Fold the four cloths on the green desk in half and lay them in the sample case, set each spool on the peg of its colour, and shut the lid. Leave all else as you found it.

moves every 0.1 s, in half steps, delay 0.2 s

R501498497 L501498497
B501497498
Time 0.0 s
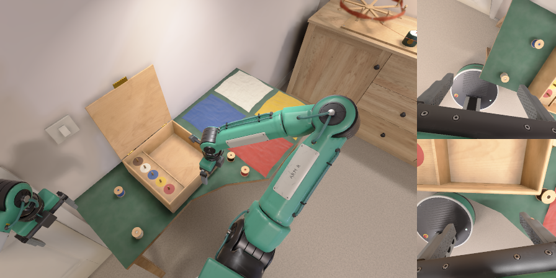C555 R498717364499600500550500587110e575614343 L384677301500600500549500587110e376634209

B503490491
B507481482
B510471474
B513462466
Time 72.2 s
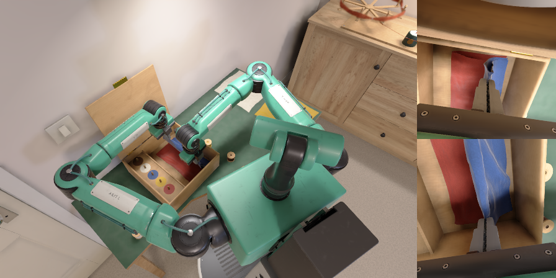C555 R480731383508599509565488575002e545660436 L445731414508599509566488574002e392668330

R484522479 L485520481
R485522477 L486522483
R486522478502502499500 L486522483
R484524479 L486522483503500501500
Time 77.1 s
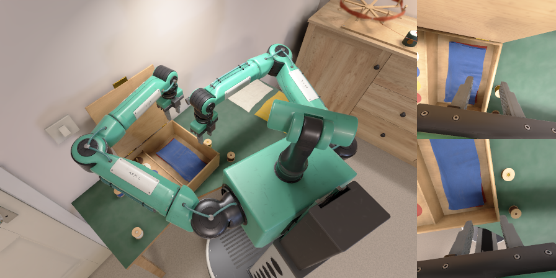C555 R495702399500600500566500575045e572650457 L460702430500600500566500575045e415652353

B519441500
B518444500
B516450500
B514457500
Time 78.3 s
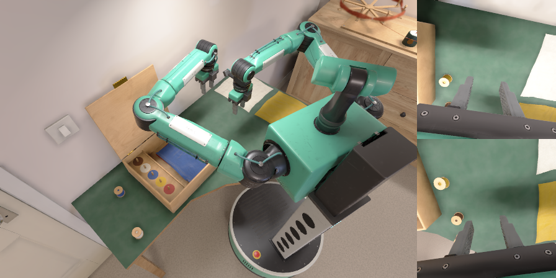C555 R529702433500600500566500575045e603650489 L493702464500600500566500575045e446652385

hold
hold
hold
R508500502500498500500 L506500498500498500500
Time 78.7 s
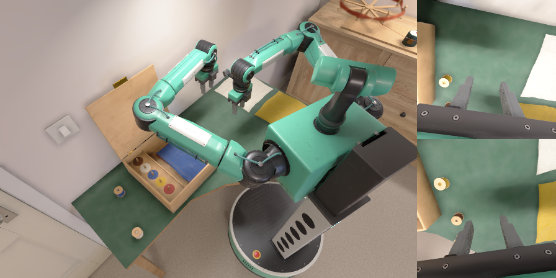C555 R529702433500600500566500575045e603650489 L493702464500600500566500575045e446652385

R518502505500494500500 L511502498500494500500
R531506511500488500500 L519506497500488500500
R544510516500484500500 L527510497500484500500
R557512522500480500500 L536512496500480500500
R565514527500476500500 L543514493500476500500
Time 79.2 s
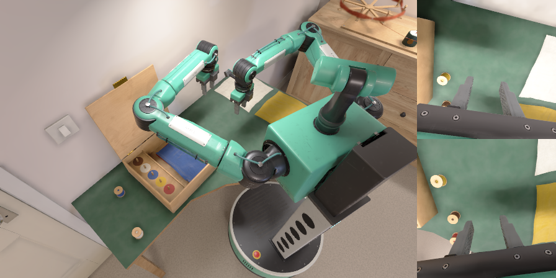C555 R533704435500600500561500579045e609652492 L496703464501600500561500579045e446652386

R572518529500472500500 L548518493500472500500
R576520532500470500500 L551520490500470500500
R575520535500470500500e587522520 L554520491500470500500
R576520536500470500500 L556520490500470500500
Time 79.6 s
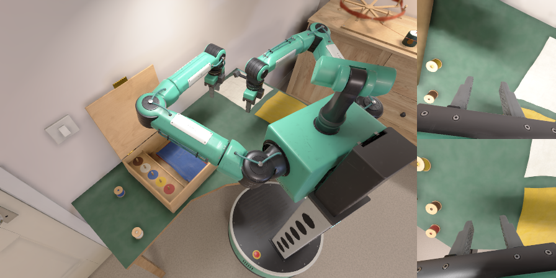C555 R547707442500600500545500589045e624657498 L505707463500600500545500589045e449653390

R573520536500470500500 L557520489500470500500
R571520535500470500500 L556520487500470500500
R568518534500470500500 L558520486500470500500e522496531
R566518536500470500500 L561520487500470500500e526494533
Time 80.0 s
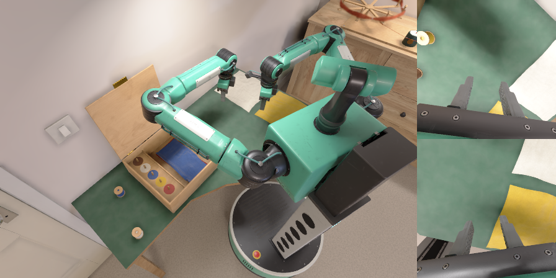C555 R564712450500600500522501597045e645662500 L517712461500600500522500597045e452653397

R565520537502470499500 L562518488500470500500
R565520537502470499500 L563520487500470500500
R562520536500468500500 L563520487502468499500
R561520534500468500500 L565520486502468499500
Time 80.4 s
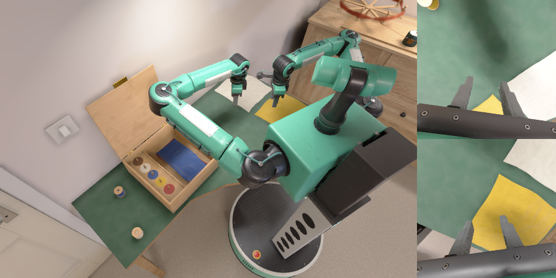C555 R580718460500600500496500600045e665668498 L533717458500600500496500600045e459651404

R559520535502470499500e581512474 L567520485500470500500
R557520537502470499500 L568520487500470500500
R556518535500470500500 L569520488500470500500
R553518534500470500500 L569520488501470497500
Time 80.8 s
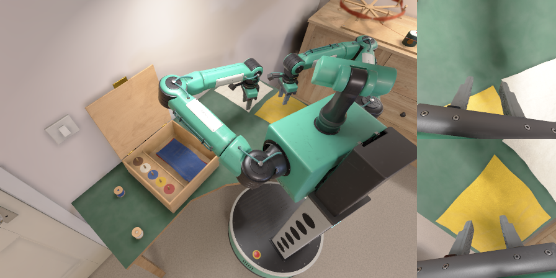C555 R592722468500600500475500597045e683671492 L546722456500600500475500597045e467651413

R552520533500468500500 L572520489501468497500
R550520532502468499500 L572520489500468500500e558500541
R550520532502470499500 L573520488500470500500e564496539
R547518531500470500500 L574518490500470500500e563504538
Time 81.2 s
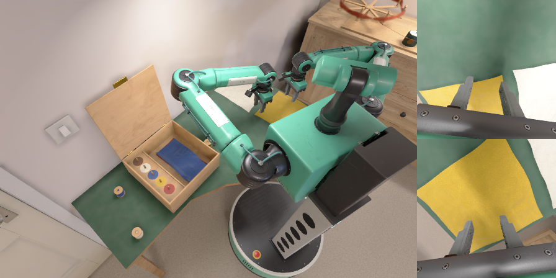C555 R604727476500600499453500588045e698674484 L562726454500600500453500588045e479652423

R543516529500472500500 L569518493502472499500
R538516525500474500500 L564516492502474499500
R531514518502478499500 L555514493500478500500
R524508515503482501500 L544510495500482500500
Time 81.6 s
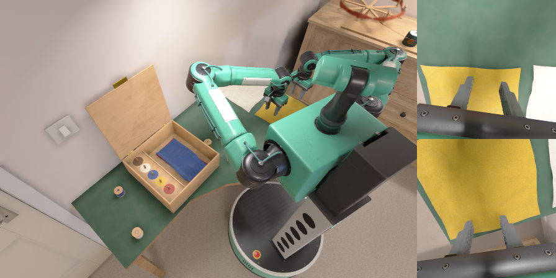C555 R615731483500600499435501576045e708676477 L578731453500600500434500575045e493653430

R517504511500488500500 L528506496502488499500
R510502505500492500500 L518504498502494499500
L508502497
R501500497
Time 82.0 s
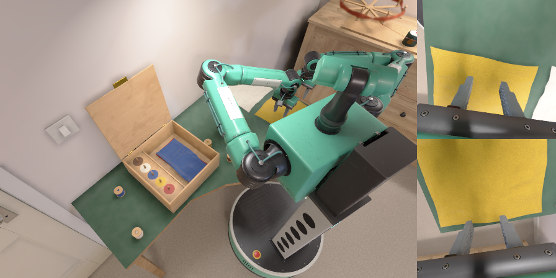C555 R620734487500600500425500566045e712676473 L587733453500600500425500567045e500654434

L499498498500500500500
hold
hold
hold
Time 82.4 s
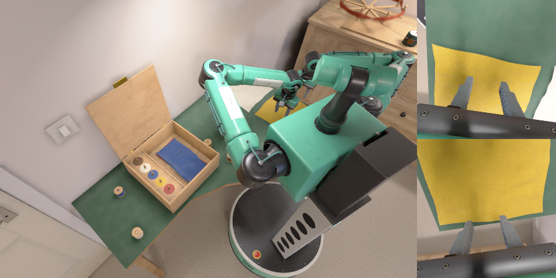C555 R620734487500600500425500566045e712676473 L587734453500600500425500567045e501654434

R498496497 L498498497
L495498496
hold
R498498497
hold
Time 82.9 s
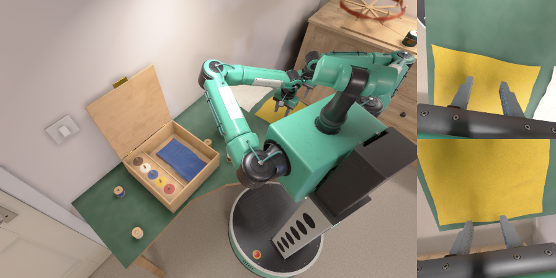C555 R620734487500600500425500566045e712676473 L587734453500600500425500567045e500654433

hold
R499504498 L501504497
R499512498 L501512497
R500524500 L499522498
R500530500 L500530500
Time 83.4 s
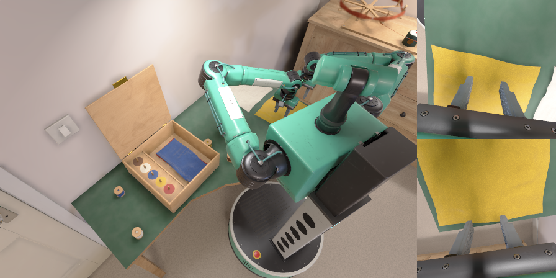C555 R620736487500600500425500566045e712677473 L587736453500600500425500567045e500655434

R502532499 L500532500
R502532499 L500532500
R501530497 L502530499
R499528498 L501528497
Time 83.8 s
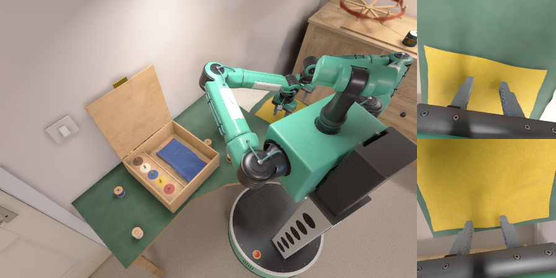C555 R620743487500600500425500566045e712679473 L587742453500600500425500567045e501659435

R500524500 L499526498
R499522498e498500504 L499524498
R499520498 L499522498
R499518498 L501522497
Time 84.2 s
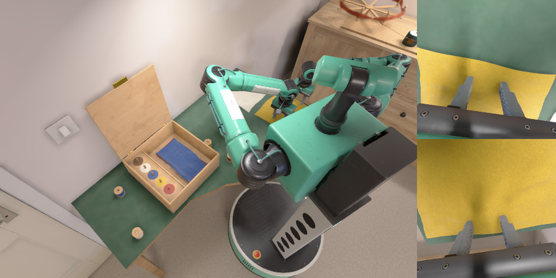C555 R620750488500600500425500566045e711680474 L587749453499600500425500567045e502663436

R499514496 L501518497
R499512496 L499514498
R501508497 L499510498
L499506498
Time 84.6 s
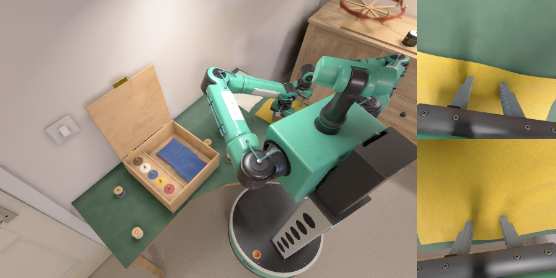C555 R620753487500600500425500566045e711681474 L587753453500600500425500567045e503665436

R499502498 L499502498
hold
hold
R499502498500500500492 L499502498500500500492
hold
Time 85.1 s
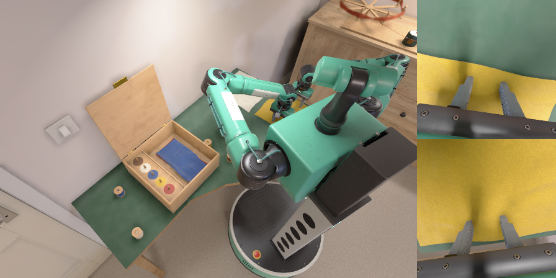C555 R620753487500600500425500566045e711681474 L587754453500600500426500567045e503666436

hold
hold
R501502497500500500496 L499502498500498500496
hold
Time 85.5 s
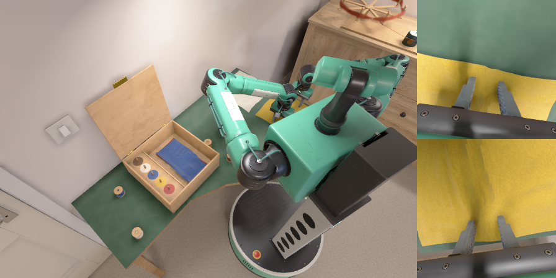C555 R620753488500600500425500566038e711681474 L587754453500600500426500567038e503666436

hold
hold
R499502498499500498494 L499502498500500500494
hold
R499502498500500500500
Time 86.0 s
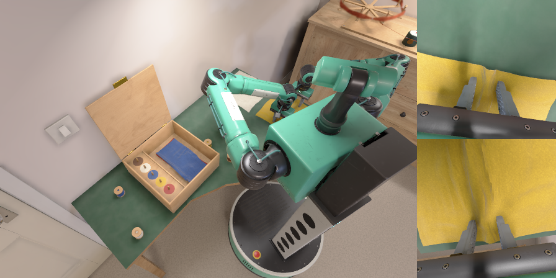C555 R620753487500600500425500566029e710681474 L587754453500600500425500566029e503666436

hold
R501502497500500500495 L499502498502500499495
hold
L499502498500500500500
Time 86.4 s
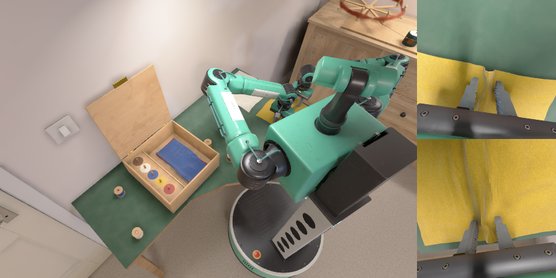C555 R620753488500600500425500566024e710681474 L587754453500600500425500566024e503666436

hold
R501502497500500500494 L499502498500500500494
hold
hold
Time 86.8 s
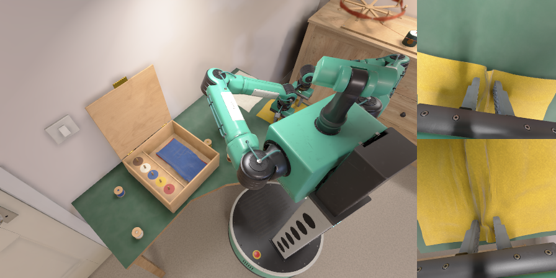C555 R620753488500600500425500566019e711681474 L587754453500600500425500566019e503666436

hold
R499502498500500500494 L498502497500500500493
hold
hold
hold
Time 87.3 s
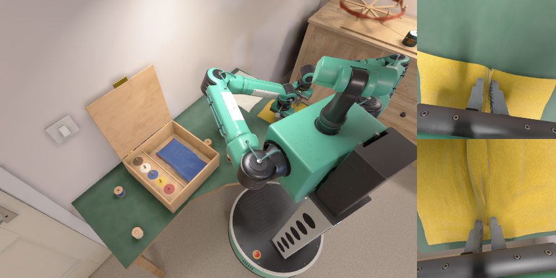C555 R620753487500600500425500566013e711681474 L587754453500600500425500566012e503666436

R499502498500500500493 L499502498500500500494
R499502498500500500493 L499502498500500500494
R500504500
hold
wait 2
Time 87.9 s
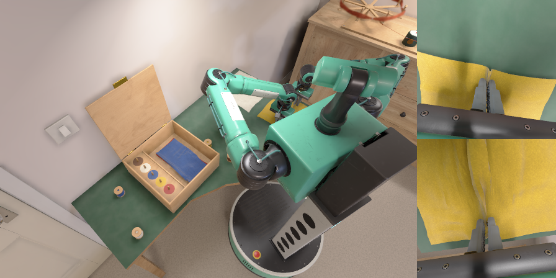C555 R620753487500600500425500566006e711681474 L587754453500600500425500566003e503666436

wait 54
R499502498
R499500498 L501500497
R500500500500500500490 L501498497
L501498497500500500495
hold
R497502499
hold
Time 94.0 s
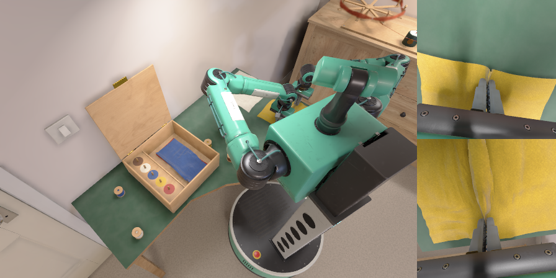C555 R620752487500600500425500566003e711681474 L587754453500600500425500566002e503666436

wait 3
R499504498
hold
hold
R499498498 L499494498
R499490498 L499486498
R497478499 L499474498e499482498
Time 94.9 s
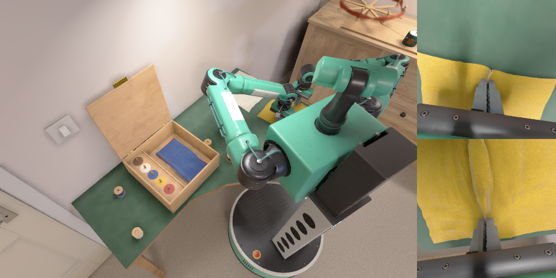C555 R620752487500600500425500566003e711681474 L587753453500600500425500566002e503666436

R498466497 L498464497e498476497
R499458496 L498458497e495478496
R499454498 L501456497e495480496
R499454498 L499454498e497476495
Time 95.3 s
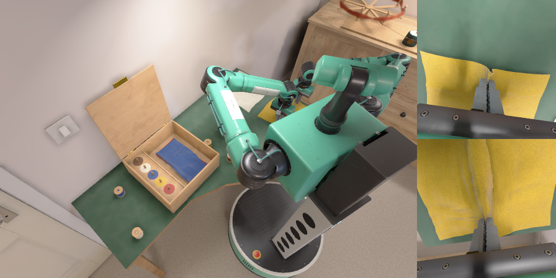C555 R620747487500600500425500566003e711679474 L587748453500600500425500566002e502661435

R499456498 L499456498e497478495
R499454498 L499456498e497480495
R499454498 L499454498e497480495
R499456498 L499456498e496478493
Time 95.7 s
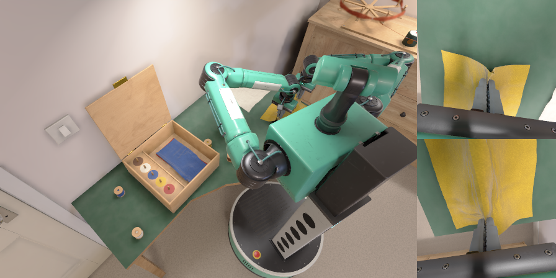C555 R620737488500600500425500566003e712676473 L587738453500600500425500566002e501656434

R497456499 L498456501
R494456502 L496456501
R492456503 L492456503
R492456505 L491456504
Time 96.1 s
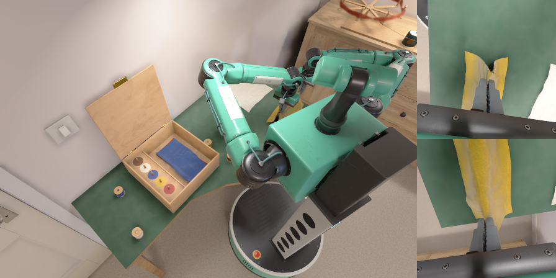C555 R619726488500600500425500566003e711674474 L587727454500600500425500566002e499650432

R490456507 L490456507
R488460508 L488460508
R490464507 L490466507
R493474504 L492474503
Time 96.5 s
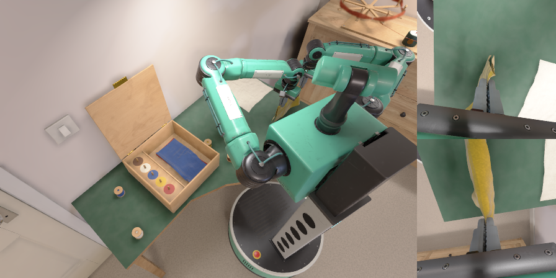C555 R618718489500600500425500566003e709672476 L585718456500600500425500566002e497646430

R494484502 L496482501
hold
R499496498
hold
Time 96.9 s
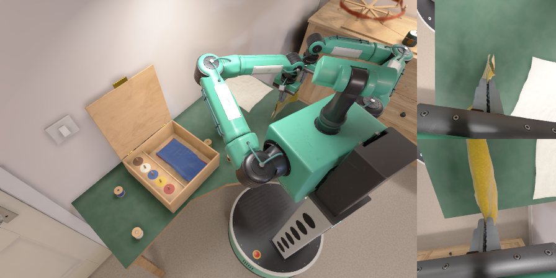C555 R616713491500600500425500566003e707671477 L584713457500600500425500566002e496645429

hold
hold
L499498498
hold
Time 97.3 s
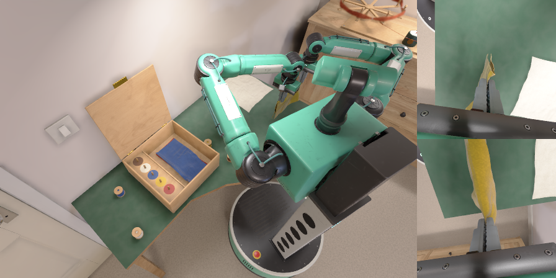C555 R616713491500600500425500566003e707671477 L584714457500600500425500566002e496645429

hold
hold
hold
R498496497500502500500 L496496498500502500500
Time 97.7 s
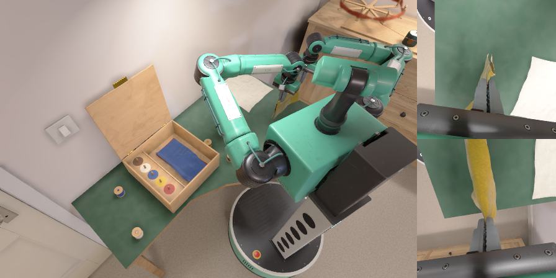C555 R616713491500600500425500566003e707671477 L584713457500600500425500566002e496645429

R497492495500504500500 L490494499500506500500
R493488493502508499500 L482488502500508500500
R489484490502512499500 L476484504500512500500
R485480488500516500500 L470480505500516500500
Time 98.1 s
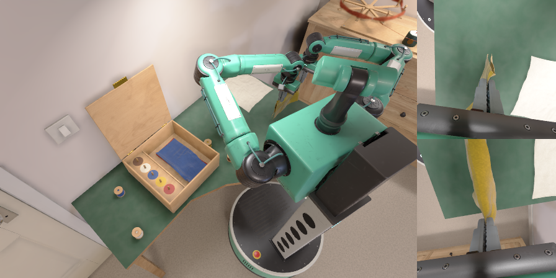C555 R616712490500600500427500569003e707671478 L582712457500600500427500569002e495645429

R483476485500518500500 L465478509500518500500
R481474482500520500500e480482513 L459474510500520500500
R478472481500524500500 L456472510500522500500
R474470479500526500500 L453470512501524502500
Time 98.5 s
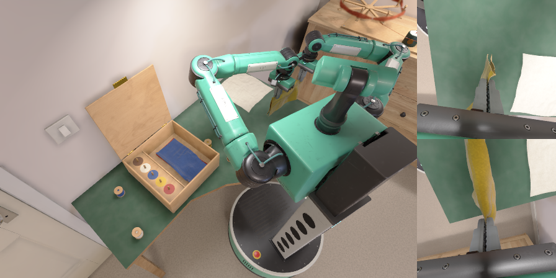C555 R613708488500600500436500577003e703668480 L575708459500600499436501577002e488644426

R471472478500526500500 L451472513501526502500
R470474476499524498500 L451474513500526500500
R469476475499526498500 L451478513500526500500
R466480474500526500500 L451482513500526500500
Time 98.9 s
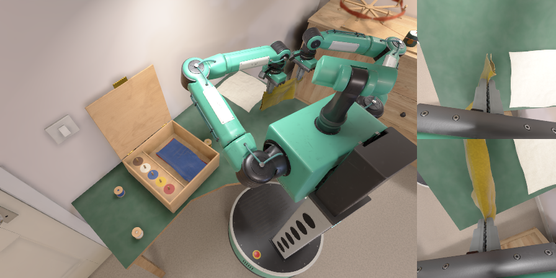C555 R607702484500600500452500588003e697664484 L565702462500600500452500588002e481644421

R464484474501526502500 L451484513500526500500
R463486472500526500500 L451484513501526502500
R463486472500526500500 L451486513501526502500
R460488471500526500500e457480518 L453488512500526500500
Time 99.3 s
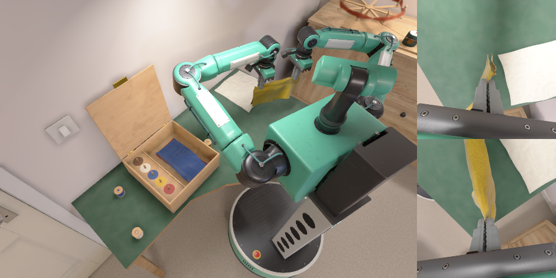C555 R599698478500600500471500596003e689661489 L554699466500600500470500595002e474645417

R457490471500526500500e452476517 L452490510500526500500
R456488469500526500500 L452490510500526500500
R456488469500526500500 L453488512500526500500
R454490470500526500500 L454490511500526500500
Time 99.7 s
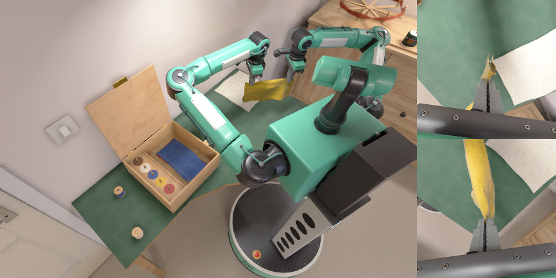C555 R590696472500600500490500600003e678656493 L543696469500600500490500600002e469648413

R451490470500526500500 L454490511500526500500
R449490469500526500500 L453490509501524502500
R448490467500524500500 L454490506501524502500e482502483
R447492466500524500500 L455492508500526500500e482502483
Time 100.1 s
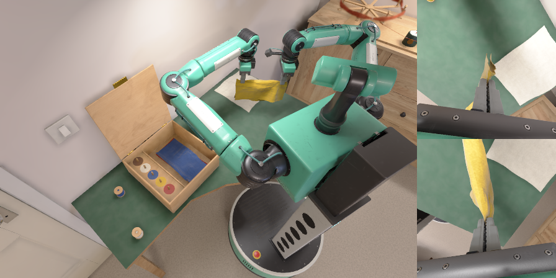C555 R580694466500600500511500599003e665652496 L533694472500600500510500599002e464649410

R445492467501526502500 L455492508500526500500
R445492467501526502500 L455492508500526500500
R443494468500526500500e434476498 L456492505500526500500
R440494467500526500500e433476496 L457494504500526500500
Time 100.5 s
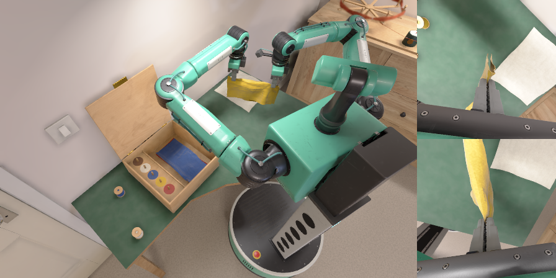C555 R568692459500600500530500596003e650646497 L523693474500600500530500596002e460650406

R440494467498526501500e431480493 L457496504501526502500
R440494467500526500500 L459496503501524502500
R441496469500524500500 L461496502500522500500
R445496471501522502500 L463494502500522500500
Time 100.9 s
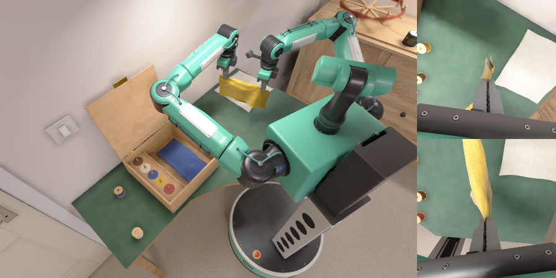C555 R554691452500600500548500588003e634641495 L513692475500600500548500588002e457652402

R451498477501520502500 L468496502501520502500
R461498480500516500500 L476496499501516502500
R469498482498512501500 L480498499500514500500
R478498488498508501500 L488498500500510500500
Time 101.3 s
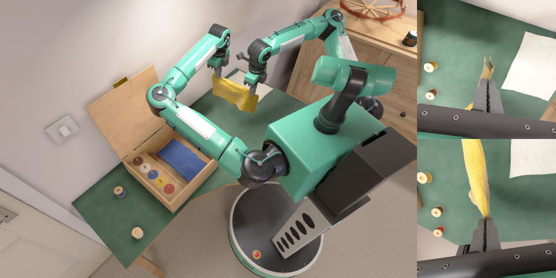C555 R542691446500600500562500579003e622638492 L505692475500600500561500579002e455653400

R488498493500506500500 L493498500
R498498497 L497498499501502502500
hold
hold
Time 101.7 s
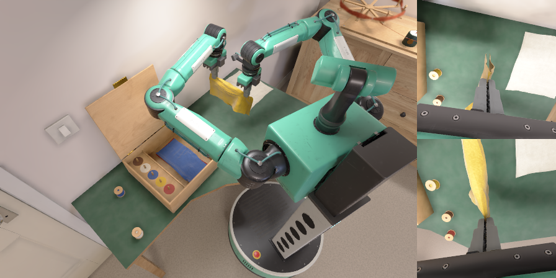C555 R538691444500600500566500575003e618637491 L502692475500600500566500575002e454653399

hold
hold
hold
hold
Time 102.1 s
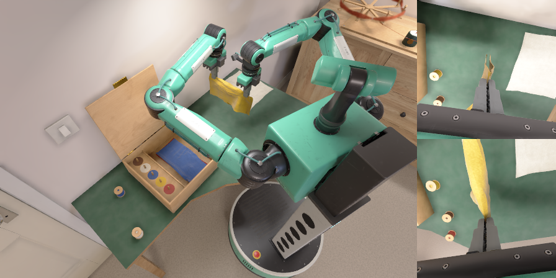C555 R538691444500600500566500575003e618637491 L502692475500600500566500575002e454653399

hold
hold
hold
hold
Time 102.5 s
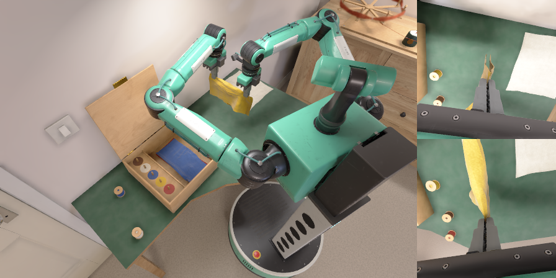C555 R538691444500600500566500575003e618637491 L502692475500600500566500575002e454653399

hold
B500501500
B498507500
B494517500
B491528500
